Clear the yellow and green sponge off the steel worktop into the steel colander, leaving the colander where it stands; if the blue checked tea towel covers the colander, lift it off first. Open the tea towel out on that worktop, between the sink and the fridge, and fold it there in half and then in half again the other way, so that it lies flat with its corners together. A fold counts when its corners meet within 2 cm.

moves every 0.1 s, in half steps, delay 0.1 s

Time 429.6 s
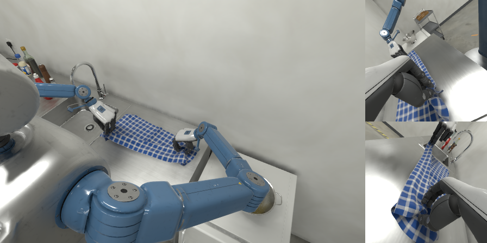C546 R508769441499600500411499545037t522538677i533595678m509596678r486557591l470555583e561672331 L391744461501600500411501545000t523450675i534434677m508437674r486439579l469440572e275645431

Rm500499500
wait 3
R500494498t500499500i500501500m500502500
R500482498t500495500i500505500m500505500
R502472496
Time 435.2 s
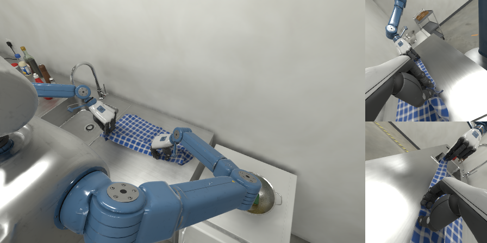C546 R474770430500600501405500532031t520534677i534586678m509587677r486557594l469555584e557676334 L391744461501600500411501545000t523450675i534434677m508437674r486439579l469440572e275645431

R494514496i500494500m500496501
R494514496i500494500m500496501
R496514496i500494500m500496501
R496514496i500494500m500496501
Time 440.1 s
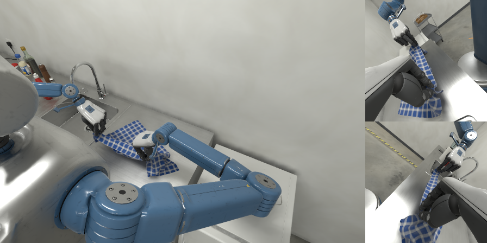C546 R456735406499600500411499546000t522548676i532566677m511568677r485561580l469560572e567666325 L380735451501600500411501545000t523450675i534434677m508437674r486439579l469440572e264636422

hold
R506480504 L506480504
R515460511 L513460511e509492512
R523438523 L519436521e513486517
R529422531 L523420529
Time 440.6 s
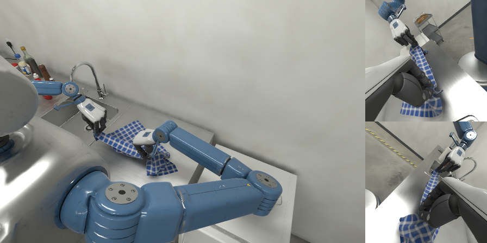C546 R457730408499600500411499546000t522548676i532566677m511568677r485561580l469560572e568662326 L382730453501600500411501545000t523450675i534434677m508437674r486439579l469440572e265634423

R532410535 L528406535
R534406534 L530404535
R534406536e509448524 L530402535
R534404536e507448526 L528402535
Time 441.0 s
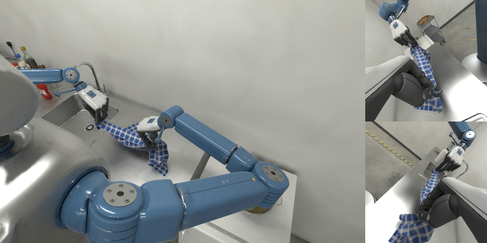C546 R463714415499600500411499546000t522548676i532566677m511568677r485561580l469560572e570654328 L387713460501600500411501545000t523450675i534434677m508437674r486439579l469440572e267632426

R534404536e503454526 L528402535
R534406536e501456526 L530404537
R536408540e499460526 L532406539
R540412544e495460530 L536410542
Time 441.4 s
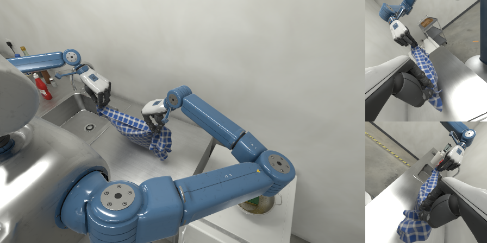C546 R470694424499600500411499546000t522548676i532566677m511568677r485561580l469560572e572644332 L392692468501600500411501545000t523450675i534434677m508437675r486439579l469440572e272630432

R542418550e494462532 L540414548
R543426554e492466534 L543420554
R545432558 L545430558
R549436560 L547436562
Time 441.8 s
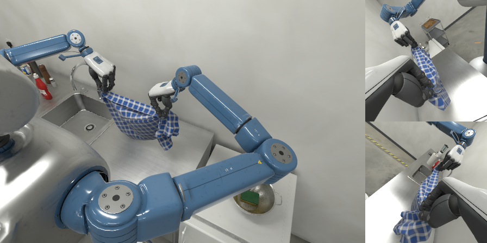C546 R479677436499600500411499546000t522548676i532566677m511568677r485561580l469560572e571635338 L400674479501600499411502545000t523450675i534434677m508437675r486439579l469440572e283628441

R551440564 L551440564e580482550
R551444566 L553444566
R551446566 L553446566
R551446566e474468549 L551446566
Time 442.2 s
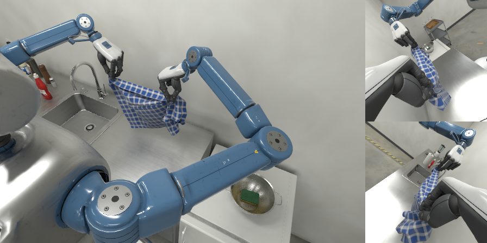C546 R489664450499600500411499545000t522548676i532566677m511568677r485561580l469560572e568630346 L411661494501600498411502545000t523450675i534434677m508437675r486439579l469440572e298625451

R551446566502500498500 L551446566
R549454562 L551454564
R542488548 L544486550
R531528527 L533524530e555502515
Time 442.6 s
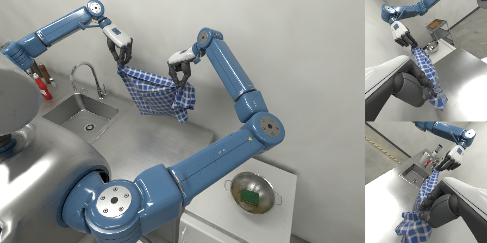C546 R500653465498600500411499545000t522548676i532566677m511568677r485561580l469560572e562623356 L421651509501600498411502545000t523450675i534434677m508437675r486439579l469440572e316621459

R514556501 L514556501e518518505
R499568480 L499568480e488530495
R488572465 L486572465504500500500
R484568459e513540471 L482572459
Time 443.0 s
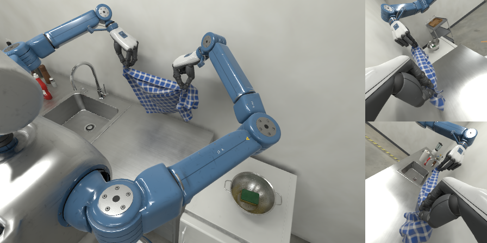C546 R504664468499600500411499545000t522548676i532566677m511568677r485561580l469560572e562628356 L426660512501600499411501545000t523450675i534434677m508437675r486439579l469440572e320623460

R482570451e514538467 L478572451
R477570447e514538465 L475572445
R475570443e514536463 L471570441
R475566441 L469566441
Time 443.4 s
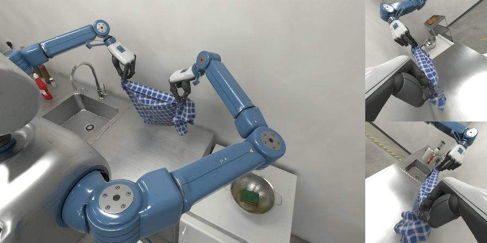C546 R499681457500600500411500545000t522548676i532566677m511568677r485561580l469560572e567637345 L421677501500600500411500545000t523450675i534434677m508437675r486439579l469440572e306632454

R473564439 L469564439
R471564439 L471566437
R471564439 L471566437
R473564439 L469564437e461514476
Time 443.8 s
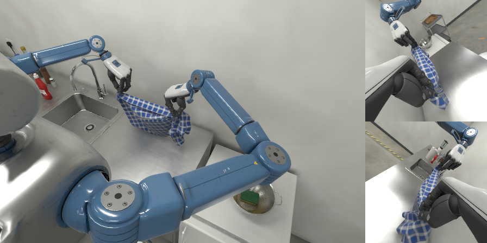C546 R494693446500600501411500545000t522548676i532566677m511568677r485561580l469560572e570643338 L416690491501600501411500546000t523450675i534434677m508437675r486439579l469440572e298636450

R475562441 L469562439
R473560441 L471560439
R473558441e504524468 L473558441
R473556443e505520470 L473556443
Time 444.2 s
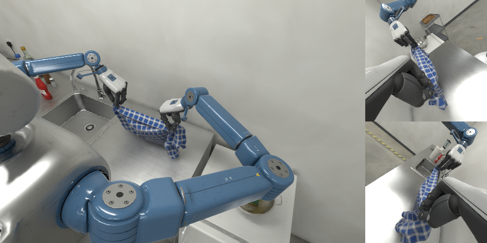C546 R488707434500600500411500545000t522548676i532566677m511568677r485561580l469560572e572649329 L409704478501600500411500545000t523450675i534434677m508437675r486439579l469440572e288638443

R475554443 L473554443
R473556441 L473554441
R473554443 L471554441
R475554443 L471554441
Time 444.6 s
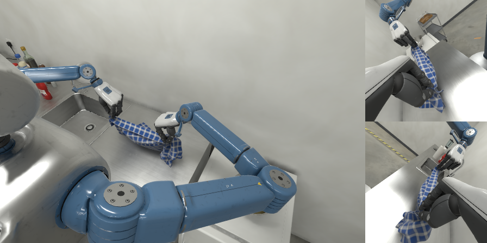C546 R482719422500600500411500545000t522548676i532566677m511568677r485561580l469560572e573654322 L404716466501600500411501545000t523450675i534434677m508437675r486439579l469440572e281640437

R475554443 L473552443
R475552445 L475550445
R480542455 L480540455
R486528469 L484528467
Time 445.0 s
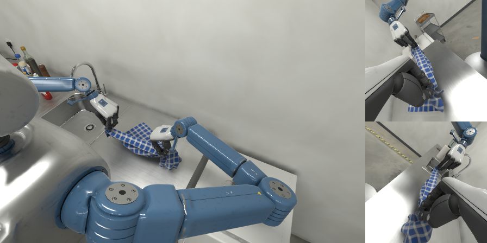C546 R476732409500600500411499545000t522548676i532566677m511568677r485561580l469560572e572660314 L397730453501600500411501545000t523450675i534434677m508437675r486439579l469440572e274642431

R493514482 L491514484
L498504494
hold
L502496498
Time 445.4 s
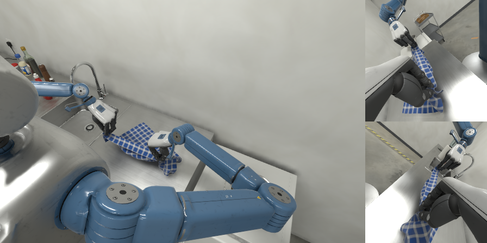C546 R474735406499600500411499545000t522548676i532566677m511568677r485561580l469560572e572661312 L396733451501600500411501545000t523450675i534434677m508437675r486439579l469440572e273642430

hold
hold
hold
hold
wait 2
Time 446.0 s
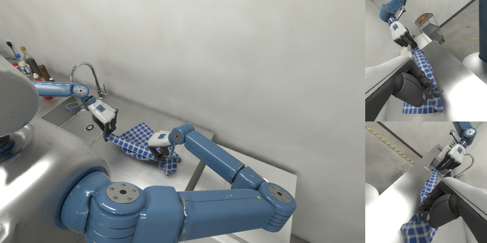C546 R475735407499600500411499545000t522548676i532566677m511568677r485561580l469560572e572661312 L396732451501600500411501546000t523450675i534434677m508437675r486439579l469440572e273642430

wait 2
R493510486 L493508484
R487522473 L487522473
R480536459e497512484 L480536459e488500493
R478542451e497516480 L476542451
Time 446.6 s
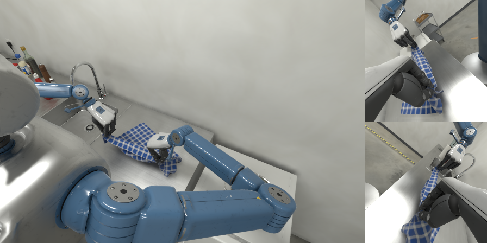C546 R473739403499600500411499545000t522548676i532566677m511568677r485561580l469560572e572663310 L394736447501600500411501545000t523450675i534434677m508437675r486439579l469440572e271642428

R476548449e495522478 L474546449
R476548449e493524476 L473546447
R476548449e493524476 L473546447
R474548449 L474548449
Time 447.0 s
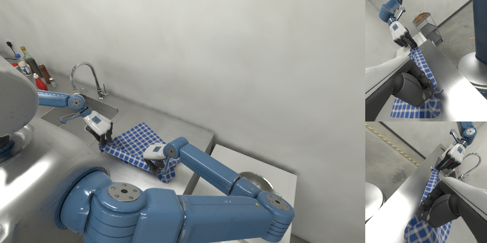C546 R468748394500600500411499545000t522548676i532566677m511568677r485561580l469560572e571667306 L389745438501600500411501546000t523450675i534434677m508437675r486439579l469440572e268642425

R474548449 L476548449
R476546453 L478544453
R484544465 L484540465
R491538480 L493538478
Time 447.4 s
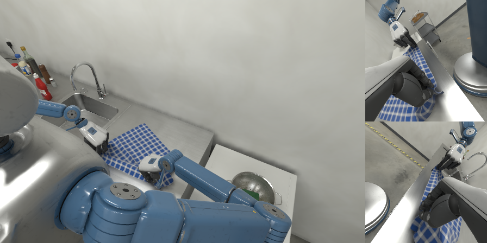C546 R463758384500600500411500545000t522548676i532566677m511568677r485561580l469560572e569672301 L384755428501600500411501545000t523450675i534434677m508437675r486439579l469440572e266643422

R500534496 L504534494
R506532506 L508532504
R506528510 L510526508
R506524508t502531488 L510522506t501474491i494512495
